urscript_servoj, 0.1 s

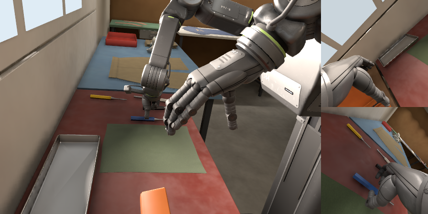R joints 109 10 -143 96 -80 77 -13, 476 -167 22, -1 0 -100, -7 -100 0, 22, tips 13 16 90, 14 63 91, 5 37 63, -8 34 56, -18 33 51. L joints 146 79 -128 130 80 -73 51, 441 299 254, 0 0 -100, -100 0 0, 81, tips 13 10 103, 18 -89 104, 3 -90 105, -11 -90 102, -24 -88 86. Torso joints 671. Base. Camera 560 612 425, -15 -89 -42, -99 12 10
servoj([1.9065, 0.1723, -2.4911, 1.6785, -1.3883, 1.3501, -0.2244]) # right
rq_move(186) # right
set_thumb([0.013, 0.016, 0.090]) # right
set_index([0.014, 0.063, 0.091]) # right
set_middle([0.005, 0.037, 0.063]) # right
set_ring([-0.008, 0.034, 0.056]) # right
set_little([-0.018, 0.033, 0.051]) # right
servoj([2.5424, 1.3862, -2.2359, 2.2686, 1.3896, -1.2699, 0.8908]) # left
rq_move(0) # left
set_thumb([0.013, 0.010, 0.103]) # left
set_index([0.018, -0.089, 0.104]) # left
set_middle([0.003, -0.090, 0.105]) # left
set_ring([-0.011, -0.090, 0.102]) # left
set_little([-0.024, -0.088, 0.086]) # left
set_torso([0.671])
set_base([0.000, 0.000, 0.0000])

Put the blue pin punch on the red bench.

servoj([1.8907, 0.1674, -2.4955, 1.6712, -1.3978, 1.3412, -0.2162]) # right
rq_move(185) # right
set_index([0.013, 0.064, 0.091]) # right
set_ring([-0.008, 0.034, 0.055]) # right
set_little([-0.018, 0.033, 0.050]) # right
set_base([0.000, 0.000, 0.0002])
